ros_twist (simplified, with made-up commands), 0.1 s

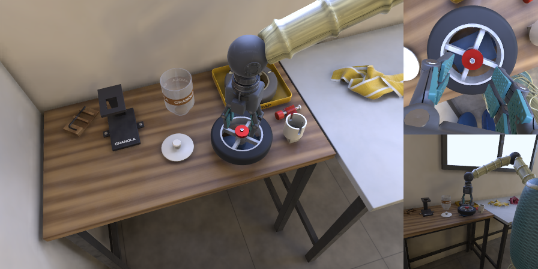R 649 -216 934, 0 1 -100, -94 -33 0, 60. Camera 349 189 1612, 43 -37 -82, -71 -70 -6

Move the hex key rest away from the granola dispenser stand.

twist: {linear: {x: 0.019, y: 0.057, z: 0.000}, angular: {x: 0.00, y: 0.00, z: 0.10}}
gripper: {position: 0.060}
